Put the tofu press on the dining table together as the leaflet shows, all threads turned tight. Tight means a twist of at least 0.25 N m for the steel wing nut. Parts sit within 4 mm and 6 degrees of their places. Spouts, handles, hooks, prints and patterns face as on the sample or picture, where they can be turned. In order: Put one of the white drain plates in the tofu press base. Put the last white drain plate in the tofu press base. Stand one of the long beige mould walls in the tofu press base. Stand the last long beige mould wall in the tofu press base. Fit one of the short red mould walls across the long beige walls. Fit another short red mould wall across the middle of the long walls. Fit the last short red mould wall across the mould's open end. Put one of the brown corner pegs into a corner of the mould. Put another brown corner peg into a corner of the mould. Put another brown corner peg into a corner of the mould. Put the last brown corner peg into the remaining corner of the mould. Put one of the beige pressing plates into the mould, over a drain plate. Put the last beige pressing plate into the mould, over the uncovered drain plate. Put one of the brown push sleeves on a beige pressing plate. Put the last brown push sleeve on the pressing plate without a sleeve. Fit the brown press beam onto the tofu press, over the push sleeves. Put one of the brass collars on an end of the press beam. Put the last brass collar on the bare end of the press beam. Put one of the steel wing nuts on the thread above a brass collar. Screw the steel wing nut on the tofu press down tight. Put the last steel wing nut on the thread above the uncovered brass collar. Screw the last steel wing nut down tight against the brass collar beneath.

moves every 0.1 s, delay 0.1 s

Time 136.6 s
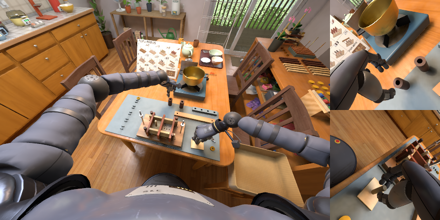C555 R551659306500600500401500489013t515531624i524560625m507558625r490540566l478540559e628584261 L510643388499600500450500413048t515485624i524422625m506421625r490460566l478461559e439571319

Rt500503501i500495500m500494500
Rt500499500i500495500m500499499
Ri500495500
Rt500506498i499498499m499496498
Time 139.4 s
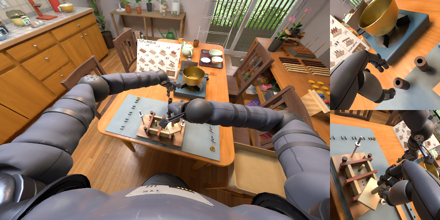C555 R509617317500600500465500594000t516538624i527556626m506547623r490543556l478542551e600586293 L510643388499600500450500413048t515485624i524422625m506421625r490460566l478461559e439570319

R487528528500523500500e469514508
R492532520500516499500e480513502
R497529511500509499500e490513497
R499523504e497510495
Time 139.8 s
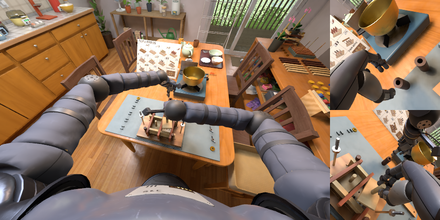C555 R504629328500600499495501600000t516538624i527556626m506547623r490543556l478542551e586592298 L510643388499600500450500413048t515485624i524422625m506421625r490460566l478461559e439571319

R500513500t501513496m500501500e501505497
Rt501510496i494486494
Rm500502501
R500500500
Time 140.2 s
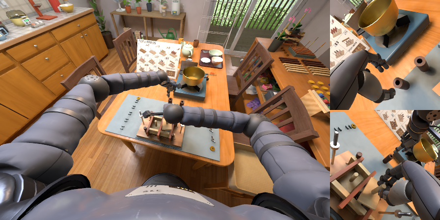C555 R504634329500600500497500600000t516537624i526557626m506547623r490543556l478542551e585595296 L510643388499600500450500413048t515485624i524422625m506421625r490460566l478461559e439571319

R500500500500501500500i496487495
R500501499500506499500
R499501499499511498500
R498502499498513497500t501512497i496484494m501503502
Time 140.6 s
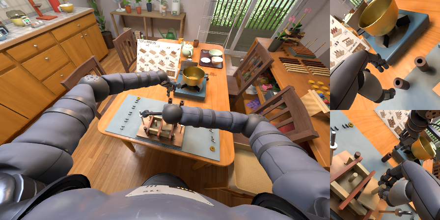C555 R504634328501600499503501600000t516537623i525557626m506547623r490543556l478542551e584596297 L510643388499600500450500413048t515485624i524422625m506421625r490460566l478461559e438571319

R498502499498513497500
R498503499498508498500t501512496i495484493
R499505501t501513495
R499504503499500499500i496485494
